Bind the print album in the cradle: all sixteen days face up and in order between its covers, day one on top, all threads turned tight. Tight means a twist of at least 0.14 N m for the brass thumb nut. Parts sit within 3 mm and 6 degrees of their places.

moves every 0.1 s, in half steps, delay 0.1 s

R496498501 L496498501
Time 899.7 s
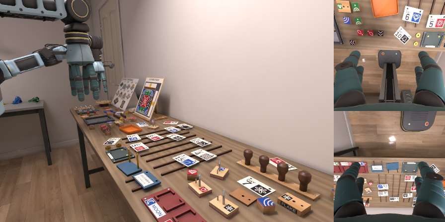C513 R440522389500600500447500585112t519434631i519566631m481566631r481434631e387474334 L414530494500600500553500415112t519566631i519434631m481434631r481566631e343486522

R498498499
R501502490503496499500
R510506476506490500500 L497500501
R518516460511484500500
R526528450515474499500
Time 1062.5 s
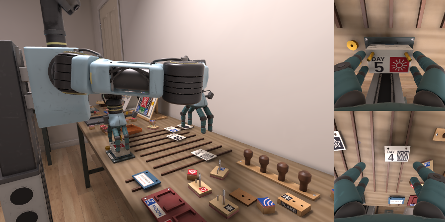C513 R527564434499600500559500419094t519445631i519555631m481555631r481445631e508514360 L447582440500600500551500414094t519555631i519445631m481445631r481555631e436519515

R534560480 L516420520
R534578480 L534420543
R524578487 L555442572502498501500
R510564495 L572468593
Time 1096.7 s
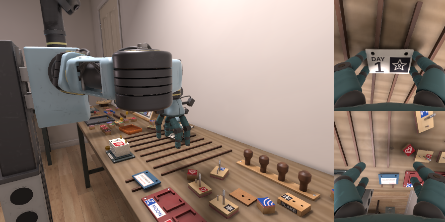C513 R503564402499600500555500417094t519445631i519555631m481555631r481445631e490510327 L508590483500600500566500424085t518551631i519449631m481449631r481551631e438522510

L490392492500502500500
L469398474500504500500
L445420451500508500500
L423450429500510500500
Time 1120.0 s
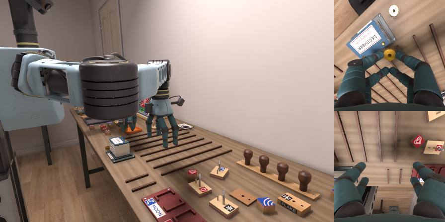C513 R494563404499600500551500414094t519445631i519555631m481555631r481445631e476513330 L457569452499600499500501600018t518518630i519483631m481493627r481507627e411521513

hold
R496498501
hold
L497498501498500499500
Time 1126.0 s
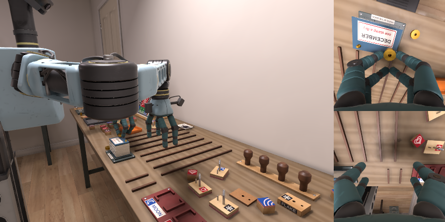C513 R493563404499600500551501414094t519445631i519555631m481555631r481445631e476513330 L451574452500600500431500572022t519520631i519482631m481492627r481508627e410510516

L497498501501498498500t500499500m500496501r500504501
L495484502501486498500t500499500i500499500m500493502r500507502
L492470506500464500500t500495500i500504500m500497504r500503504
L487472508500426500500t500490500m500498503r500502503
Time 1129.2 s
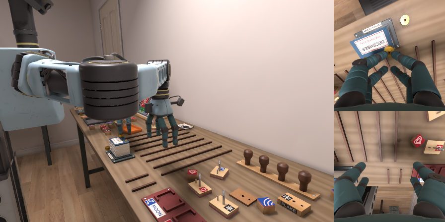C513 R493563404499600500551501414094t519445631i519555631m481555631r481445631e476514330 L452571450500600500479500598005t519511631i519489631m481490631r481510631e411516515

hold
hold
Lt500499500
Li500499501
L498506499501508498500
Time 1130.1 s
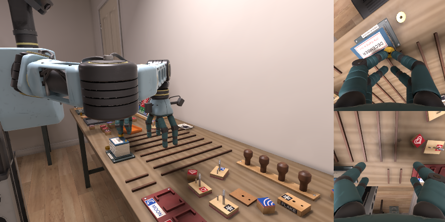C513 R493563404499600500551500414094t519445631i519555631m481555631r481445631e476514330 L453571449500600500510500599005t519511631i519490631m481490631r481510631e412516514

L485506482498650499500
L480506485499650497500
L476506490499650497500i500498502
L475506493501650498500t500498500
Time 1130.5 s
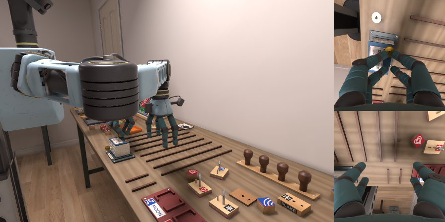C513 R493563404499600500551501414094t519445631i519555631m481555631r481445631e476514330 L451571445500600500583500556005t519511631i519490630m481490631r481510631e413515513

L475506500500650500500
L475506504500650500500
L475506510500650500500
L478506514500650500500
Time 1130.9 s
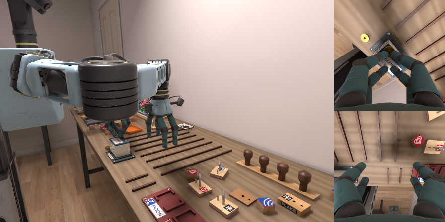C513 R493563404499600500551501414094t519445631i519555631m481555631r481445631e476514330 L446571445500600500596500471004t519511632i519490631m481490631r481510631e413513513

L481506519498650499500t500499499
L486506523498650499500i500497502
L490506524500650500500
L496506524500650500500t500498499
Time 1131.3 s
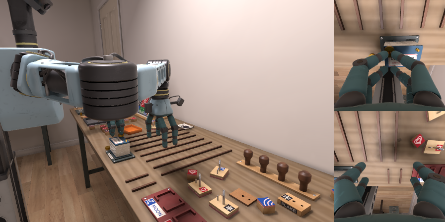C513 R493563404499600500552501414094t519445631i519555631m481555631r481445631e476514330 L444571448500600500539500408004t519511631i519490631m481490631r481510631e411512516

L500506523499652502500
L505506523499652502500
L510506520499650502500
L514506515500650500500e496488505
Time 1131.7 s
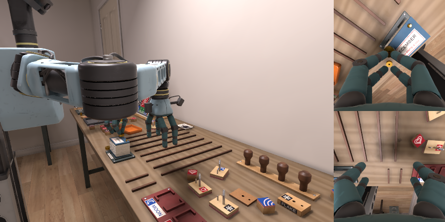C513 R493563404499600500552500414094t519445631i519555631m481555631r481445631e476514330 L444571452500600500453500412004t519510631i519490631m481490631r481510631e408510519

L517506512500650500500i500497501
L519506507500650500500
L521506501499650502500
L522506497501650503500
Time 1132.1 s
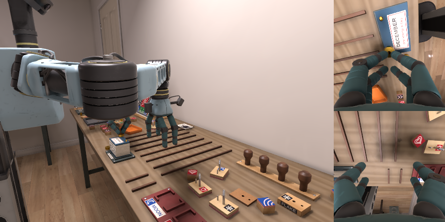C513 R493563404499600500552500414094t519445631i519555631m481555631r481445631e476514330 L447571454500600500402500481004t519511631i519490631m481490631r481510631e408508519

L522504493502650501500
L518504489500640500500
L512498491500592500500
L501492496500530500500
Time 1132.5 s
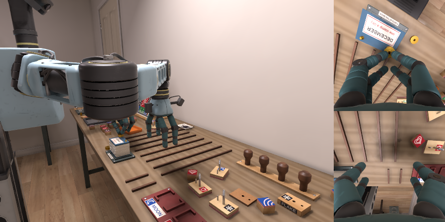C513 R493563404499600500551500414094t519445631i519555631m481555631r481445631e476514330 L451571453500600500421500561004t519511631i519490631m481490631r481510631e410508517

L490490503501456498500t499498499i500495502
L483492507501400498500t500499500i500499501
L478496509500368500500t500501500i500502499
L475500506500358500500
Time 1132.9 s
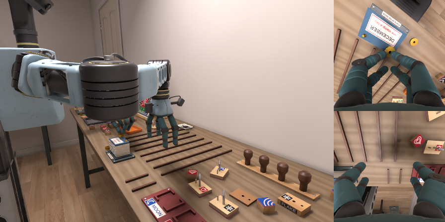C513 R494563404499600500551501414094t519445631i519555631m481555631r481445631e476514330 L450570453500600500407500537006t518509631i519487632m481490631r481510631e409508518

L475500500500356500500
L476500496500356500500
L478500490500354500500e502496501
L479500486500354500500e503498497
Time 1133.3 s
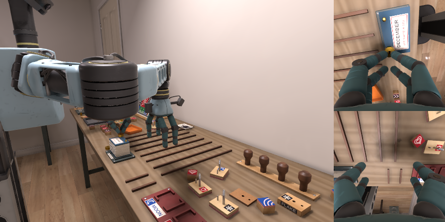C513 R493563404499600500551501414094t519445631i519555631m481555631r481445631e476514330 L446570453500600500411500454005t519510631i519489631m481490631r481510631e408508519

L483498483500354500500
L488500481500354500500
L493500478500354500500
L497500478500356500500
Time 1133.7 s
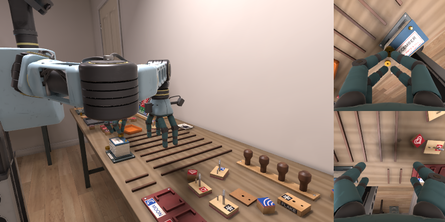C513 R493563404499600500551501414094t519445631i519555631m481555631r481445631e476514330 L444570450500600500479500402005t519510631i519489631m481490631r481510631e409508518

L501498479500356500500
L507498481500356500500
L510498482501354498500
L513500486501354498500
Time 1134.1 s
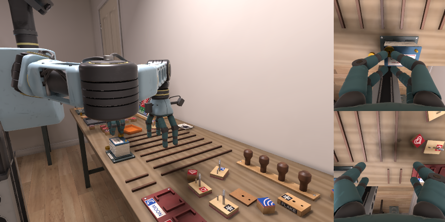C513 R493563404499600500551500414094t519445631i519555631m481555631r481445631e476514330 L444570447499600500561500421005t519510631i519489631m481490631r481510631e411509516

L516500491501354498500
L519500494500354500500
L520500498498356499500
L518500502498356499500
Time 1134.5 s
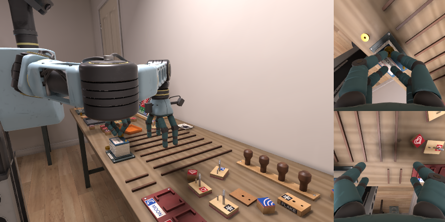C513 R493563404499600500551500414094t519445631i519555631m481555631r481445631e476514330 L448570445500600500600500496005t519510631i519489631m481490631r481510631e413511513

L518498510500356500500
L516498514500354500500
L513500517500354500500
L508500520500354500500e493502508
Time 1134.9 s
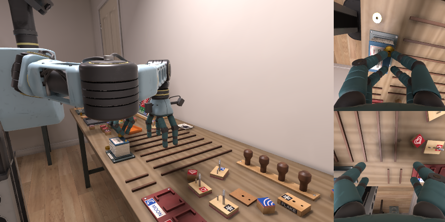C513 R493563404499600500552501414094t519445631i519555631m481555631r481445631e476514330 L451570446500600500567500574005t519510631i519489631m481490631r481510631e413512513

L503500522500354500500e493500508
L499500521500364500500
L497506516500404500500
L497512509500450500500
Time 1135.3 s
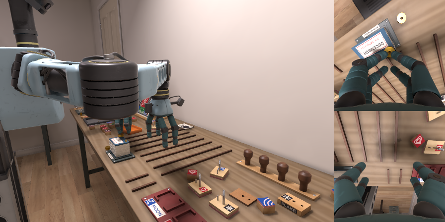C513 R493563404499600500551501414094t519445631i519555631m481555631r481445631e476513330 L452570450500600500489500599005t519510631i519489631m481490631r481510631e412512514

hold
L497506501
hold
Lt500500501
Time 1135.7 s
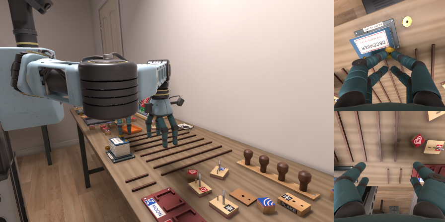C513 R493563404499600500551501414094t519445631i519555631m481555631r481445631e475513330 L452571450500600500476500597005t518510631i519489631m481490631r481510631e411513515

hold
L498504499501510498500
L498504493501550498500
L497506484501598498500
L495506479500632500500t500501501
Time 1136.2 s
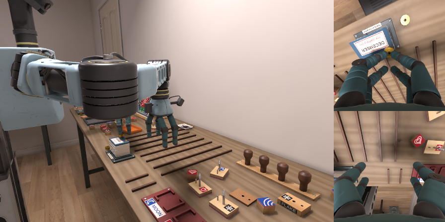C513 R493563404499600500551500414094t519445631i519555631m481555631r481445631e476513330 L452571450500600500491500600004t519510631i519489631m481490631r481510631e412513515

L491506478500646500500t500502501
L486506480500648500500
L481506483499650497500i500501501
L477506488498650499500
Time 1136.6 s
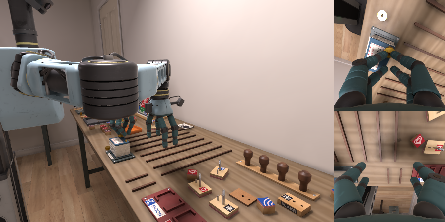C513 R493563404499600500551500414094t519445631i519555631m481555631r481445631e476513330 L451571446500600500568500573004t519510631i519489631m481490631r481510631e413512513

L475506491498650499500
L475506498500650500500
L476506502498650499500
L476506509498650499500i500499500
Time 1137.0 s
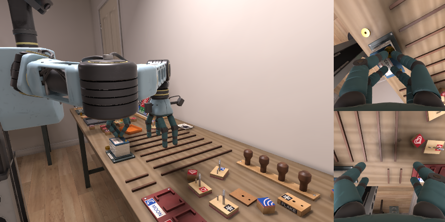C513 R493563404499600500551500414094t519445631i519555631m481555631r481445631e476513330 L447571445500600500600500493004t519510631i519490631m481490631r481510631e413511513

L479506512498650499500
L481506517500650500500
L485506520500650500500
L488506521499650502500t499502500
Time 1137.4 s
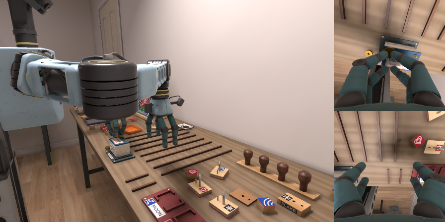C513 R493563404499600500551501414094t519445631i519555631m481555631r481445631e476513330 L444571447501600500558500419004t519510631i519490631m481490631r481510631e411510515

L492506523499650502500
L498506523501650503500t500503500
L503506522502652501500
L508506520500652500500t500502501
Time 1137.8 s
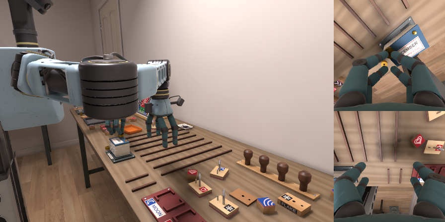C513 R493563404499600500551500414094t519445631i519555631m481555631r481445631e476513330 L444571451500600500474500404004t518511630i519490631m481490631r481510631e409509518

L511504517499650502500i500498501
L514504513499650502500
L518506510502650501500
L520506505502650501500i500498502
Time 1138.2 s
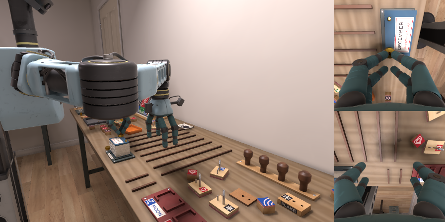C513 R493563404499600500551501414094t519445631i519555631m481555631r481445631e476513330 L446571453500600500408500460004t519511631i519490631m481490631r481510631e408508519

L519506500502650501500i500497502
L518506496500650500500
L517504493500640500500t500508501i500490501m500493500r500507500e513496488
L510498495500592500500t500517501i500481501m500487500r500513500e511492487
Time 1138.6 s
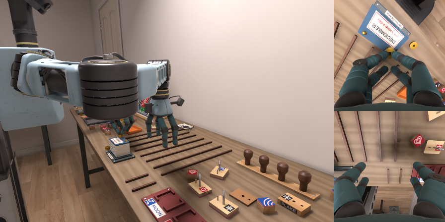C513 R493563404499600500551501414094t519445631i519555631m481555631r481445631e476513330 L450571453500600500411500545004t519511631i519491631m481490631r481510631e409508518

L501492498501530498500t500517501i500479501
L490490503501456498500t500507500i500485501
L483492507501404498500t500499499i500498499
L478496509500374500500i500504499
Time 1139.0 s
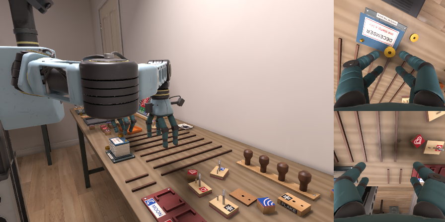C513 R494563404499600500551501414094t519445631i519555631m481555631r481445631e476513330 L450570453500600500416500555038t519526632i519472632m481478631r481522631e410506517

L477498507500364500500
L476500502500362500500
L476500496500362500500e494498504
L477500492500360500500e501496498
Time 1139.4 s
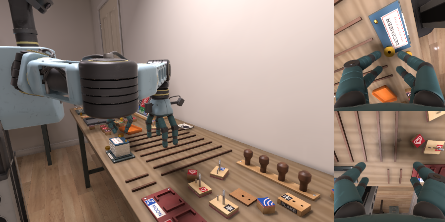C513 R493563404499600500551501414094t519445631i519555631m481555631r481445631e475513330 L447570454500600500403500478031t519524631i519476631m481477631r481523631e408507519

L479500488500360500500
L483498483500360500500
L486500480500360500500
L490500480500360500500
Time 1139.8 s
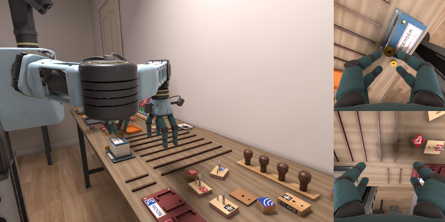C513 R493563404499600500551501414094t519445631i519555631m481555631r481445631e476514330 L444570452500600500452500412031t519524631i519477631m481477631r481523631e408506519

L495500479500362500500
L501500479498362499500
L505498480500360500500
L508500482500360500500
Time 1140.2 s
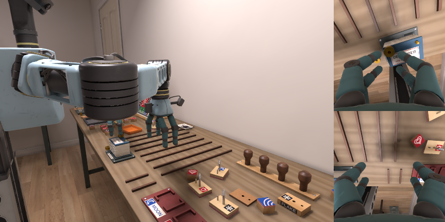C513 R493563404499600500551501414094t519445631i519555631m481555631r481445631e476514330 L444570448500600500532500405031t519524631i519477631m481477631r481523631e410507517

L512500485500360500500
L515500488501362498500
L516498491501362498500
L518498496500360500500
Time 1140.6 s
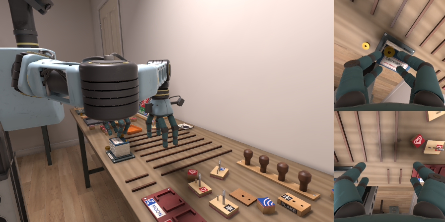C513 R493563404499600500551500414094t519445631i519555631m481555631r481445631e476514330 L446570445500600500592500461031t519524631i519477631m481477631r481523631e413508514

L518500498500368500500e508500490
L512500502500406500500e504498495
Le503494499
hold
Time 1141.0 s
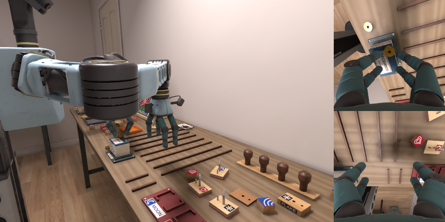C513 R493563404499600500551500414094t519445631i519555631m481555631r481445631e476513330 L449570445500600500596500529031t519524631i519477631m481477631r481523631e414509512

hold
hold
L498510499
L498522499
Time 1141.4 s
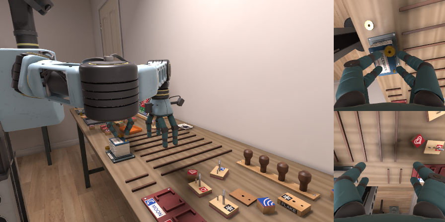C513 R493563404499600500551501414094t519445631i519555631m481555631r481445631e476514330 L449570445500600500595500532031t519524631i519477631m481477631r481523631e414508512

L497524501
L497518501
hold
hold
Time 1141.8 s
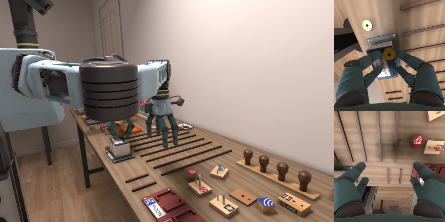C513 R493563404499600500551501414094t519445631i519555631m481555631r481445631e476514330 L449574445500600500595500532031t519524631i519477631m481477631r481523631e414510512

hold
Lt500494500i500506500m500506500r500494500
Lt500496499i500504499m500504499r500496499
Lt500489496i500517494m500517494r500483494
Lt500496500i500504500m500505500r500495500
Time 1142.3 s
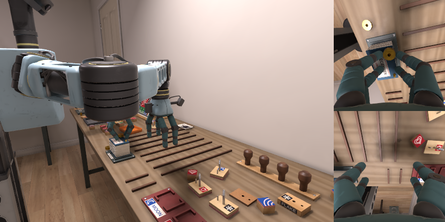C513 R493563404499600500551501414094t519445631i519555631m481555631r481445631e476514330 L449574445500600500595500532023t519519630i519480631m481481631r481519631e414510512

Lt500502501i500498501
Lm500499502r500501502
Lt500498500i500504499m500501500r500499500
Lt500487495i500521492m500518492r500482492
Lt500477490i500534482m500530482r500470482
